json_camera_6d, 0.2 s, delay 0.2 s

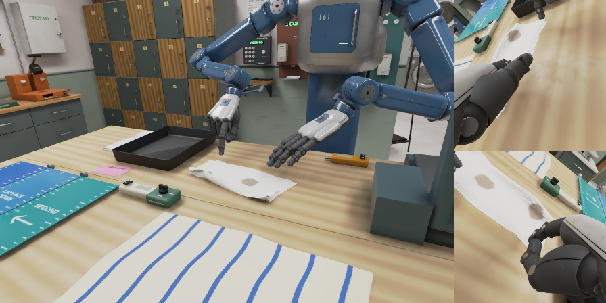R 7 -32 1119, 4 93 37, -52 33 -79, 0, tips 46 111 134, 41 156 172, 8 57 91, -14 54 83, -31 53 77. L 289 44 939, 4 93 37, 99 -9 12, 42, tips 79 -148 105, 38 -204 137, 6 -218 145, -25 -205 138, -57 -174 121. Camera 417, -4 -93 -37
{"right": {"position": [0.007, -0.032, 1.119], "rotation": [0.853, 0.160, -0.497, -0.520, 0.335, -0.786], "gripper": 0.000, "thumb": [0.046, 0.111, 0.134], "index": [0.041, 0.156, 0.172], "middle": [0.008, 0.057, 0.091], "ring": [-0.014, 0.054, 0.083], "little": [-0.031, 0.053, 0.077]}, "left": {"position": [0.289, 0.044, 0.939], "rotation": [-0.142, -0.364, 0.921, 0.989, -0.090, 0.117], "gripper": 0.042, "thumb": [0.079, -0.148, 0.105], "index": [0.038, -0.204, 0.137], "middle": [0.006, -0.218, 0.145], "ring": [-0.025, -0.205, 0.138], "little": [-0.057, -0.174, 0.121]}}

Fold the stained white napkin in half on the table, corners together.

{"right": {"position": [0.029, -0.025, 1.110], "rotation": [0.853, 0.161, -0.496, -0.520, 0.335, -0.786], "gripper": 0.000, "thumb": [0.047, 0.111, 0.135], "index": [0.041, 0.156, 0.172], "middle": [0.008, 0.057, 0.091], "ring": [-0.014, 0.054, 0.083], "little": [-0.031, 0.053, 0.077]}, "left": {"position": [0.335, 0.048, 0.955], "rotation": [-0.376, -0.327, 0.867, 0.925, -0.181, 0.333], "gripper": 0.042, "thumb": [0.079, -0.148, 0.105], "index": [0.038, -0.203, 0.138], "middle": [0.006, -0.218, 0.145], "ring": [-0.025, -0.205, 0.138], "little": [-0.056, -0.174, 0.121]}}
